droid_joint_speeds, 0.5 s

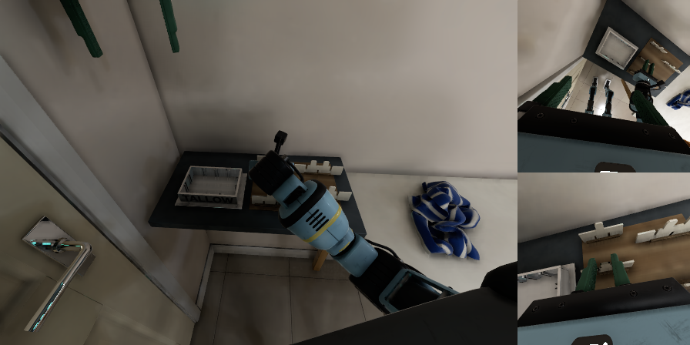R joints 57 10 -35 102 -10 -94 48, 611 -159 67, 71 -23 -66, -30 -95 1, 27. L joints 145 -5 -107 22 -60 113 -152, 591 89 413, 0 0 -100, 0 -100 0, 110. Torso joints 442. Base. Camera 174 -19 498, 70 -16 -70, -23 -97 0

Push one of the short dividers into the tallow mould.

[-0.01, 0.00, 0.00, 0.00, 0.00, 0.01, 0.00, 1.00, 0.00, 0.00, 0.00, -0.01, 0.00, 0.00, 0.00, 0.00, 0.000, 0.000, 0.000, 0.000]
